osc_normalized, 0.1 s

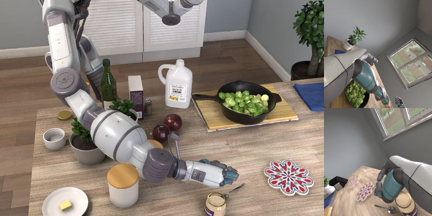R 990 -423 188, 27 86 -44, 96 -25 10, 0, tips 24 46 132, 28 69 135, 9 55 86. L 652 305 509, 40 -90 -16, -91 -41 6, 119, tips 21 13 152, 30 -130 154, 6 -130 154. Camera 1230 -1249 1067, -42 68 -61, 84 54 2

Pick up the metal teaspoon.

[0.008, 0.038, -0.039, -0.091, 0.022, -0.007, 0.82, 0.000, 0.005, -0.009, 0.000, 0.000, 0.000, 0.000, -0.005, 0.021, 0.000, 0.000, 0.000, 0.000, 0.000, 0.000, -1.00, 0.000, 0.000, 0.000, 0.000, 0.000, 0.000, 0.000, 0.000, 0.000]
